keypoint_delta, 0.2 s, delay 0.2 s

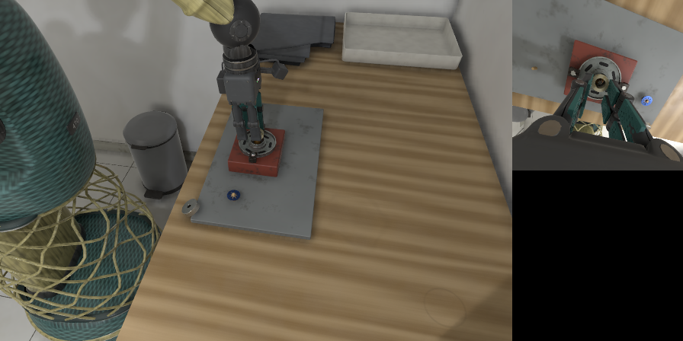R -25 506 594, 8 100 -3, -18 -1 -98, 27. Camera 601, -2 74 68, 100 3 0

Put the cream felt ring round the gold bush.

R500510501499500494500500504
